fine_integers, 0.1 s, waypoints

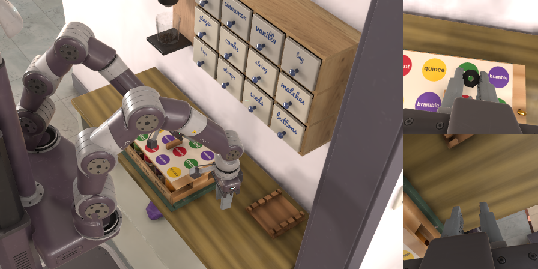R 392 -320 112, 0 0 -100, -28 -96 0, 28. L 455 -71 141, 64 -5 -77, -6 -100 2, 24. Base. Camera -298 -1073 1357, 45 56 -70, 81 -59 4
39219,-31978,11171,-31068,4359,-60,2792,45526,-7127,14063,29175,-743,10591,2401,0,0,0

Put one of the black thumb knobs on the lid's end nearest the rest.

39195,-31956,11190,-31065,4359,-62,2792,42568,-13783,13233,29403,-2319,9081,0,-1,-12,-4
